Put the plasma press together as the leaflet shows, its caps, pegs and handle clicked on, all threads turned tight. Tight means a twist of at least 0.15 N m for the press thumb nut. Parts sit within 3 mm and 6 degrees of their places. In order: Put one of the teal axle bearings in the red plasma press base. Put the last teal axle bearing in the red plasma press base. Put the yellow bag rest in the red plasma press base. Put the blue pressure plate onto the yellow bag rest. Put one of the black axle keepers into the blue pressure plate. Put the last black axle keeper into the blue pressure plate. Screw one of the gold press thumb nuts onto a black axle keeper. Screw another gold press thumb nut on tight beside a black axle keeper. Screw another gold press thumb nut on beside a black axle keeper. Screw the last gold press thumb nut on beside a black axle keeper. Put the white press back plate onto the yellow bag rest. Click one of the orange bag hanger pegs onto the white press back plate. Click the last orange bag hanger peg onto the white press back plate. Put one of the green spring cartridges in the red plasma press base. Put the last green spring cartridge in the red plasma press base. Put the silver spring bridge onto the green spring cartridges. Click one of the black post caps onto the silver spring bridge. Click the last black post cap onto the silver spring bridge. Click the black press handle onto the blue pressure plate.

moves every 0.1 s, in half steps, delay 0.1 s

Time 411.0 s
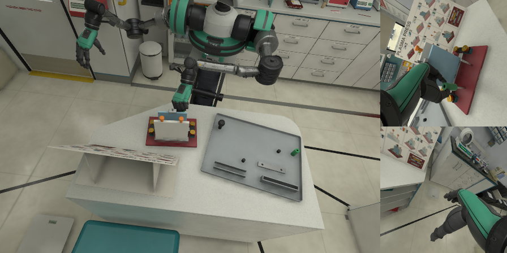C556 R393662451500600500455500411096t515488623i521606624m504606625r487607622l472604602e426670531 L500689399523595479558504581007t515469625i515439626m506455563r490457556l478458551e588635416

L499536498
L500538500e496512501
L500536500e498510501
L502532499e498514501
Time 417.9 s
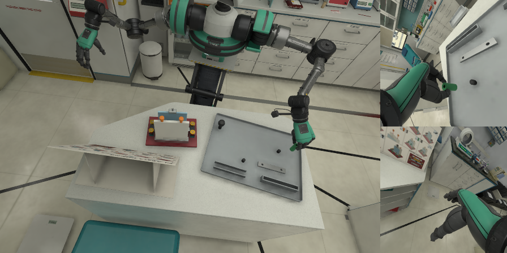C556 R394662451500600500455500411096t515488623i521606624m504606625r487607622l472604602e426670531 L633695363532595499490504599007t515470624i515439626m507456567r490459558l479460553e663638458

L387448529499510496500m500500497r499499498l500499499e477488458
L385452529499510496500e472484451
L385456529501512497500
L385458529499514498500m500499499r500499499l500499499
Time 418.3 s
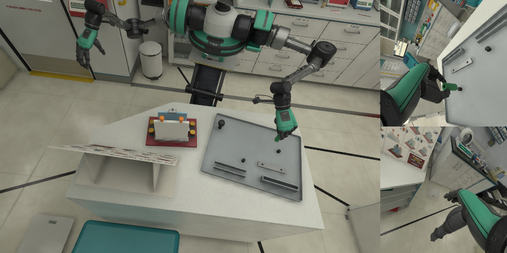C556 R393662451500600500455500411096t515488623i521606624m504606625r487607622l472604602e426670531 L612685368535594496497506600007t515470624i515439626m507456564r490458557l478459551e658635450

L385464529499516498500
L383466530499518498500
L381468531501518497500e436478440
L381472531501520497500e431476443
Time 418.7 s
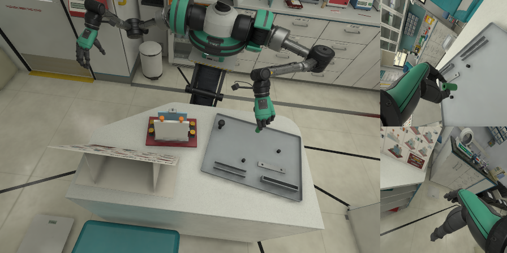C556 R394662451500600500455500411096t515488623i521606624m504606625r487607622l472604602e426670531 L583675375535593490510507599008t515470624i515439626m507455563r490457556l478458551e648633437

L381474531499520498500e430478448
L382476536500520500500e420480452
L383476537500518500500e413480457
L385480541500516500500e408480463
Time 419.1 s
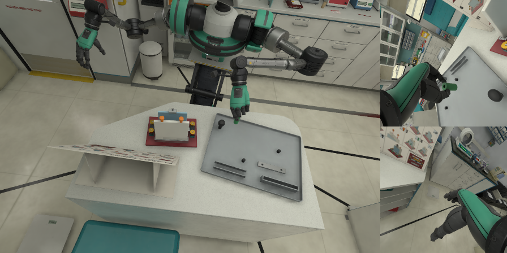C556 R393662451500600500455500411096t515488623i521606624m504606625r487607622l472604602e426670531 L557669381535592484525507597008t515470624i515439626m507455563r490457556l478458550e631628425

L387484544501514502500
L386486545501510502500
L383490544501508502500
L382498540502506503500e391494491
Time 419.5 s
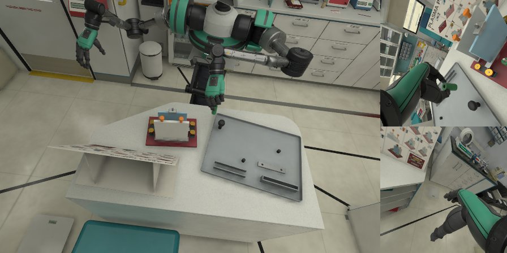C556 R393662451500600500455500411096t515488623i521606624m504606625r487607622l472604602e426670531 L531666391533593482535506594008t515469624i515439626m507455563r490457556l478458550e610624418

L381506531503508505500e395494501
L380512522503510505500e399504507
L380518515503512505500e399510514
L382528507503514505500e405518520
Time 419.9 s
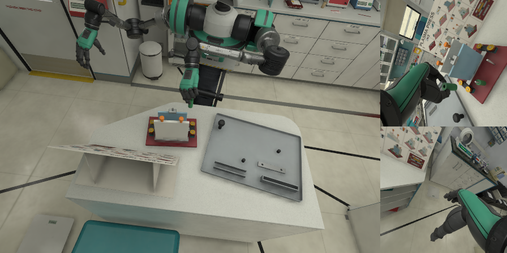C556 R393662451500600500455500411096t515488623i521606624m504606625r487607622l472604602e426670531 L505667398530594482540505592008t515469624i515439626m507455563r490457556l478458550e586624418

L389538502502514506500e413522524
L412552501501512504500
L441560498501510504500
L471550496
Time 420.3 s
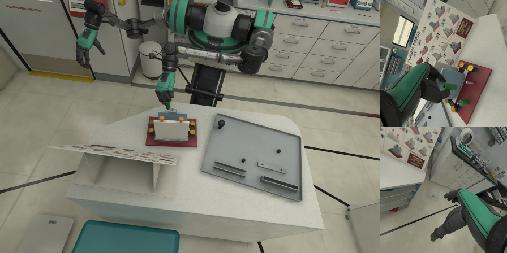C556 R393663451500600500455500411096t515488623i521606624m504606625r487607622l472604602e426670531 L481675399527595482548503588008t515469624i515438626m507455563r490457556l478458550e566628423

L492536496
L502518496
L503504498
hold
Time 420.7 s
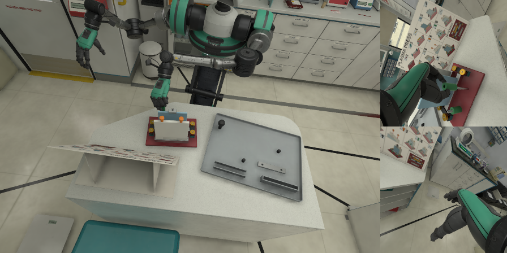C556 R393662451500600500455500411096t515488623i521606624m504606625r487607622l472604602e426670531 L477683399525595482550504587008t515469624i515438626m507455563r490457556l478458550e563633424

hold
L501504502
L501506502
L503508501e503518498
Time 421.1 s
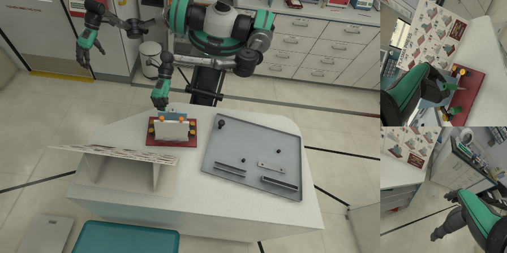C556 R393662451500600500455500411096t515488623i521606624m504606625r487607622l472604602e426670531 L477684399524595481550504587008t515469624i515438626m507455563r490457556l478458550e564633424

L503508501e503522498
L500506500e500514500
L500506500
L500508500
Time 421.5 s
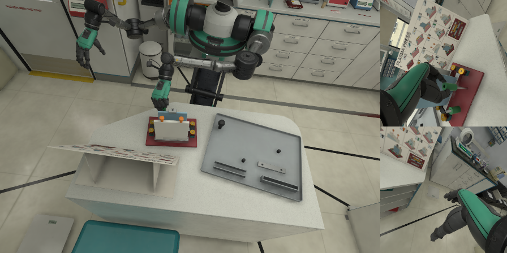C556 R393662451500600500455500411096t515488623i521606624m504606625r487607622l472604602e426670531 L478686399524595482550504586008t515469624i515438626m507455563r490457556l478458550e564636424

L500508500
L500508500
L501508502
hold
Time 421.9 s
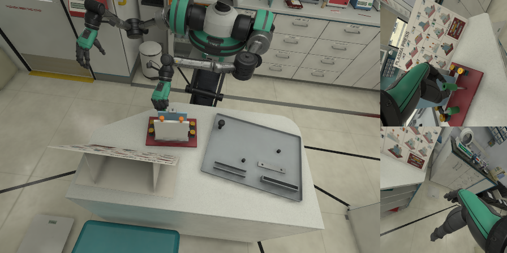C556 R393662451500600500455500411096t515488623i521606624m504606625r487607622l472604602e426670531 L477687399525595481550504587008t515469624i515438626m507455563r490457556l478458550e564637424

hold
L500500500
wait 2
L500508500
L500520500
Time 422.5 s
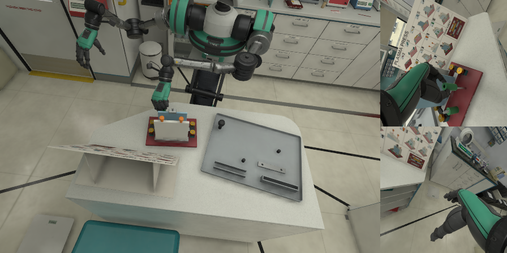C556 R393662451500600500455500411096t515488623i521606624m504606625r487607622l472604602e426670531 L477689399524595481550504587008t515469624i515438626m507455563r490457556l478458550e564638424

L500530500e498524501
L500534500e499536503
L500538500e498534504
L500536500
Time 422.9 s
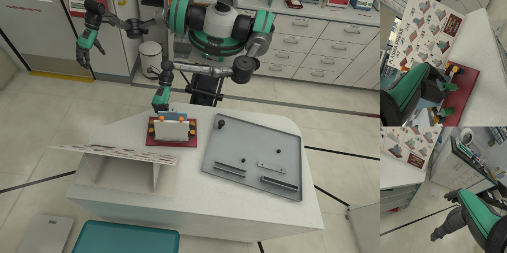C556 R393663451500600500455500411096t515488623i521606624m504606625r487607622l472604602e426670531 L477695399525595482550504587008t515469624i515438626m507455563r490457556l478458550e564643424

L501534502
L500528500e501524504
L500520500e501526504
L500512500e502520503
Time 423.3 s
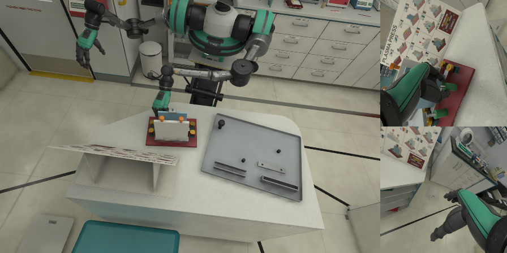C556 R393662451500600500455500411096t515488623i521606624m504606625r487607622l472604602e426670531 L477702399525595481550504587008t515469624i515439626m507455563r490457556l478458550e563648425

Le501512502
Lt500491497
hold
hold
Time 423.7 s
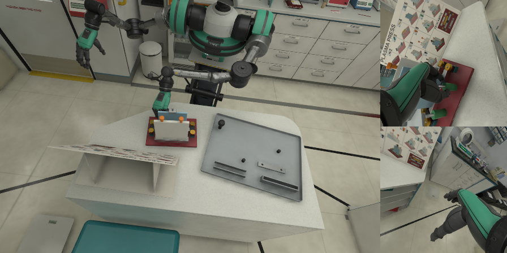C556 R393662451500600500455500411096t515488623i521606624m504606625r487607622l472604602e426670531 L477704399525595481550504587007t515469624i515439626m507455563r490457556l478458550e563651425

Lt500496499i501505499
Lt500500501i500501500
L500498500t500501500i500499500
L501496502t501501500i500498500
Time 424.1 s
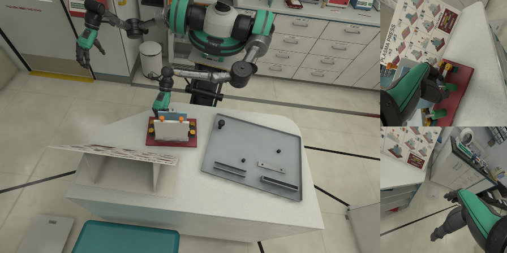C556 R393662451500600500455500411096t515488623i521606624m504606625r487607622l472604602e426670531 L477704399525595481550504587009t515471625i515438626m507455563r490457556l478458550e564651425

L501484502t501502500i500498500
L503470501t500499500i500501500
L507454503t500504500i500495500m500500502r500501502l500501501
L517440511501496497500t500506500i500492500m500501505r500502504l500501503
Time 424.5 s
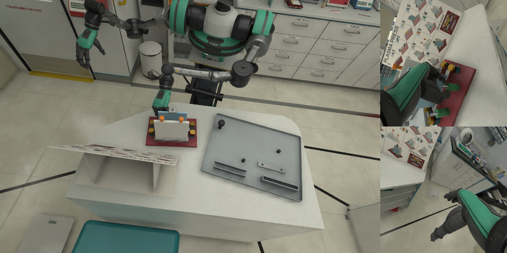C556 R393662451500600500455500411096t515488623i521606624m504606625r487607622l472604602e426670531 L478699399525595481550504587011t515472625i515436626m507455563r490457556l478458550e564650425

L544442526501488494500m500501504l501502506
L574452535500482493500m499501507r500501506l500501504e537480480
L600470524500482493500m499500506l500500502e560486474
L617486506500482493500m500500506r500500504l500500502e582482472
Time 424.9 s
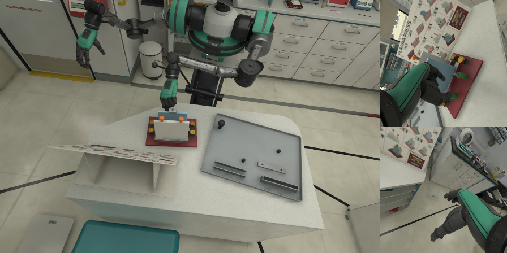C556 R393663451500600500455500411096t515488623i521606624m504606625r487607622l472604602e426670531 L489688405529594484542503591020t515478625i515428626m506457570r490459562l478460556e569645422

L623496483500486493500m500500502r500500502e593474474
L620502468502490492500m500500502r500500502e605484481
L617504456l501500502e609492490
L614506448502496496500r500500501e613494499
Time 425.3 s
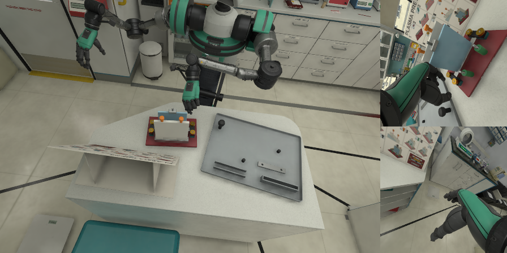C556 R393662451500600500455500411096t515488623i521606624m504606625r487607622l472604602e426670531 L515687400534593486534502594020t515478625i515428626m506457574r490459565l478460558e589641416

L612504444e609496509
L611500443499500496500l500501501e608494517
L608498442e609494526
L606498439
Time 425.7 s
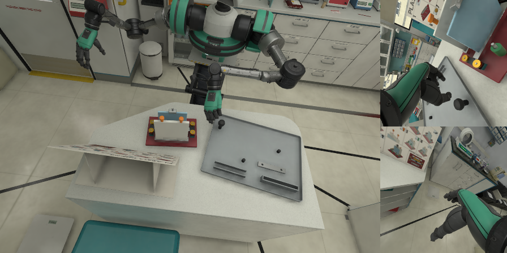C556 R394663451500600500455500411096t515488623i521606624m504606625r487607622l472604602e426670531 L540687388536592486534501594021t515478625i515428626m506457574r490459566l479461559e614640418

L605498437498502501500
L606500436
L605502435497500499500
L601508432
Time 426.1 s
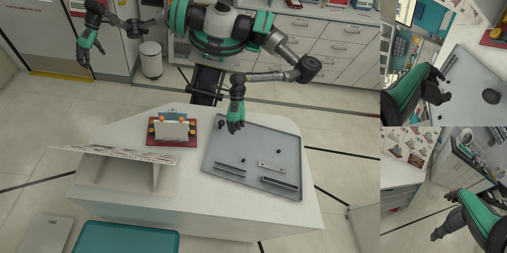C556 R393662451500600500455500411096t515488623i521606624m504606625r487607622l472604602e426670531 L564687374536592485534502594021t515478625i515428626m506457574r490459566l478461560e635640427

L600514431498498501500
L599516429498496501500
L598522430498494501500
L595528430497494502500e522500522
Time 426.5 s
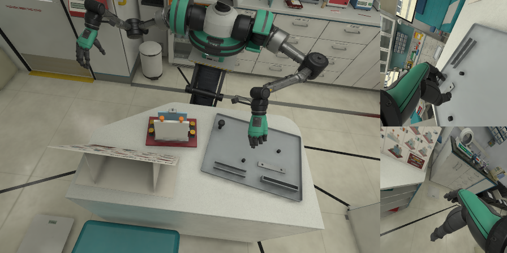C556 R393662451500600500455500411096t515488623i521606624m504606625r487607622l472604602e426670531 L586691359536592485532502595021t515478625i515428626m506457574r490459566l478461560e647641436

L593538431497494502500e516500516
L587544435497496502500
L566554451497496502500
L541558468
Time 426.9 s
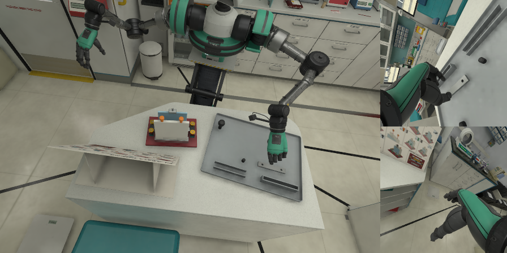C556 R393662451500600500455500411096t515488623i521606624m504606625r487607622l472604602e426670531 L604698346536592486529504596021t515478625i515428626m506457574r490459566l478461560e650642439

L518548483
L504534495
L497518502
hold
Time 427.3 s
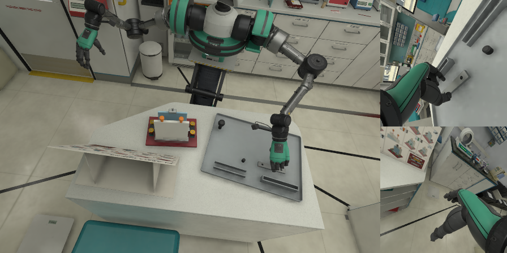C556 R393662451500600500455500411096t515488623i521606624m504606625r487607622l472604602e426670531 L610709341535592485528505596021t515478625i515428626m506457574r490459566l478461560e649645439

hold
L500500500
hold
L500508500500498500500
L500516500
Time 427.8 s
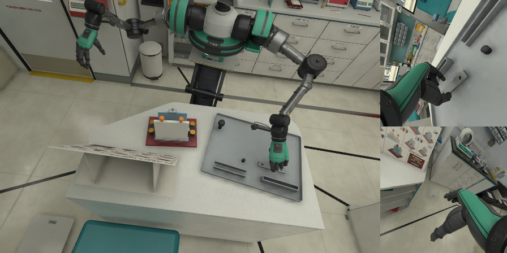C556 R393662451500600500455500411096t515488623i521606624m504606625r487607622l472604602e426670531 L609709341535592485528505596021t515478625i515428626m506457574r490459566l478461560e649645438

L500522500
L500522500t500497500i500505500
L500518500t500494500i500507500
L500510500i500507500
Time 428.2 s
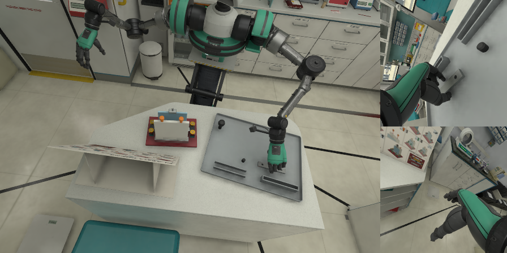C556 R393662451500600500455500411096t515488623i521606624m504606625r487607622l472604602e426670531 L609714341535592485527505596018t514477625i515431626m506457574r490459566l478461560e648646438

Lt501494500i500507500
Lt502494500i500508500
Lt502494500i500503499
Lt502496499i500505498
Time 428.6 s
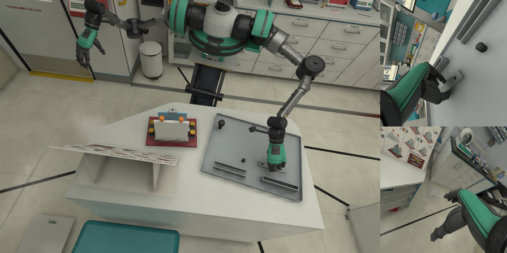C556 R393662451500600500455500411096t515488623i521606624m504606625r487607622l472604602e426670531 L609714342535592485527505596012t513474625i515437627m506457575r490459566l478461560e648647438

Lt503492498i501508497m500500498r500500499l501500499
Lt503488497i502512497m500500497r500500497l501500497
Lm500500497
L503504501m500500497r500500497l501500497
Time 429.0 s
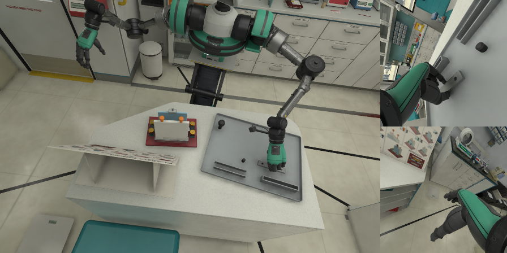C556 R393662451500600500455500411096t515488623i521606624m504606625r487607622l472604602e426670531 L609714342535592485527505596011t513474625i516440626m506456572r490459564l479461558e648647438

L503498501m500500497r500500497l501499497
L502486499t503488497m500500497
L498472501500498500500t502489498i501509497m500500497r500500497l500500498
L484450513500496500500t501493498i500506498m500500497l500500498
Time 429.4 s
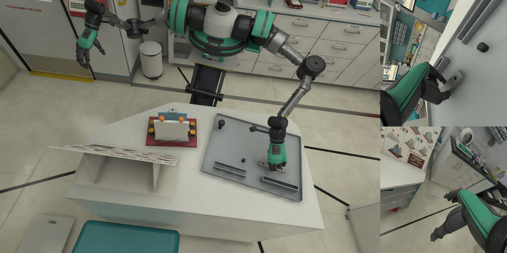C556 R394662451500600500455500411096t515488623i521606624m504606625r487607622l472604602e426670531 L609712342535592485527505596011t514473625i516439626m506456569r490460560l479460554e648646438

L467438529502494499500t501494499i501505499m500500497r500499498l500499499
L441442549503492501500t501492498i501507498e496480493
L418458564504488499500t501491498i501508498l500499500
L407472569504486499500t501490498i501509497r499499500
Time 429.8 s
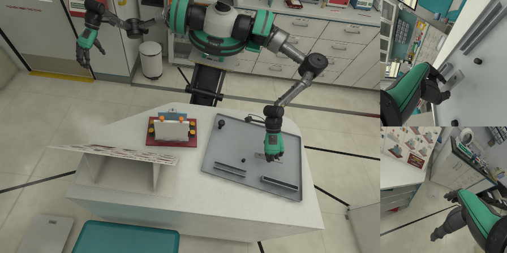C556 R394662451500600500455500411096t515488623i521606624m504606625r487607622l472604602e426670531 L600701350536593488522504598011t514473624i516439626m507456566r490459558l479460553e649643438

L402480570506486498500t501489498i502510497m500499499r499499499l500499499
L397482566506488498500t501488497i502511496m500499498r500499498
L395480563504490499500r500499498l500499499e441498455
L394476561504494499500m500500498l500500499e437494456
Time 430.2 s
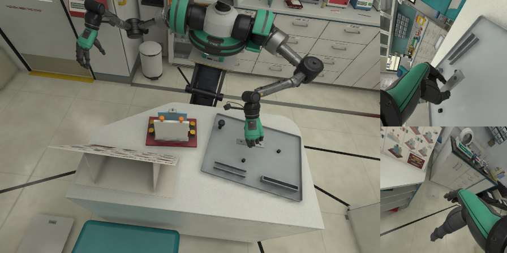C556 R394662451500600500455500411096t515488623i521606624m504606625r487607622l472604602e426670531 L578696364537593495512501599011t514473624i516439626m507455564r490458557l478458552e641644432

L395472563504496499500e428496457
L400470567503496501500e427500462
L404468569500496500500e422496466
L407470574500494500500e417492469
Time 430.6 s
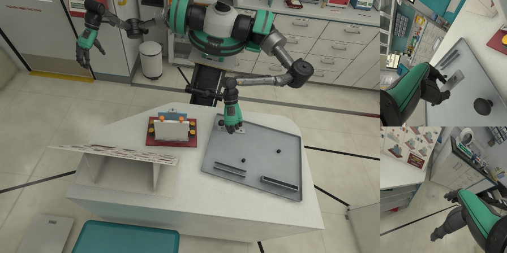C556 R393662451500600500455500411096t515488623i521606624m504606625r487607622l472604602e426670531 L556690378537593497509499600011t514473624i516439626m507455563r490457556l478458551e627643423

L410472577500494500500e410472473
L406476575500494500500e399442478
L401478568499494498500e390424487
L396486557499494498500e380422501
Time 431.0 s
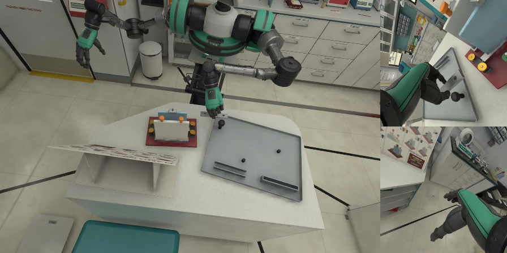C556 R394662451500600500455500411096t515488623i521606624m504606625r487607622l472604602e426669531 L535685395537593498504500600011t514473624i516439626m507455563r490457556l478458551e607636417

L391492542497494499500e376432516
L385498522e377464524
L381506505497498499500
L385514490496498501500e391542532
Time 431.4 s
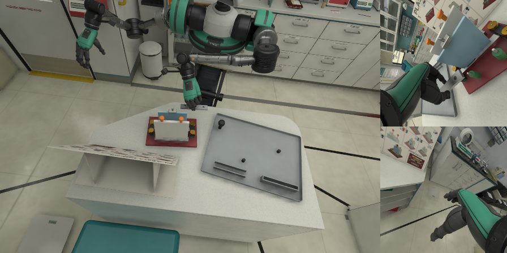C556 R393662451500600500455500411096t515488623i521606624m504606625r487607622l472604602e426669531 L514683402537593498501502600011t514473624i516439626m507455563r490457556l478458551e580623419

L394516482495498503500e405562534
L422522480e432558531
L450526483498500501500e453540527
L476524489e477526516
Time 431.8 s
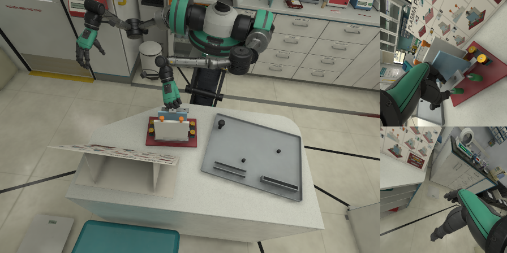C556 R393663451500600500455500411096t515488623i521606624m504606625r487607622l472604602e426670531 L491687399538593497499504600011t514473624i516439626m507455563r490457556l478458551e558633427

L493524497e495522503
L503516498e505516497
L503506498
hold
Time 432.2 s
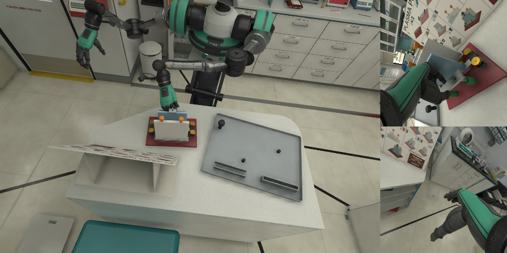C556 R393662451500600500455500411096t515488623i521606624m504606625r487607622l472604602e426670531 L488692398538593496499505600011t514473624i516439626m507455563r490457556l478458551e555638429

hold
L501502502
L503504501t500488497r500499499
L506506501
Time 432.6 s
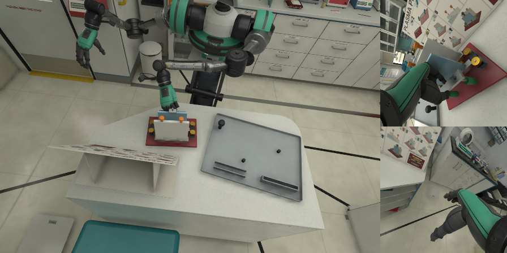C556 R393662451500600500455500411096t515488623i521606624m504606625r487607622l472604602e426670531 L488692398537593496499505600011t514473624i516439626m507455563r490457556l478458551e555638429

L504506502
L501506502
L500506500
L500506500
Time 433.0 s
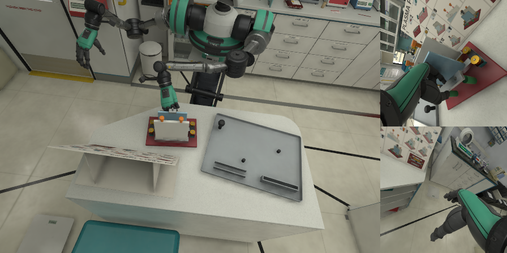C556 R393662451500600500455500411096t515488623i521606624m504606625r487607622l472604602e426670531 L489694398537593496499505600011t512473624i516439626m507455563r490457556l478458551e556639428

L500506500
L501506502
L501506502
hold
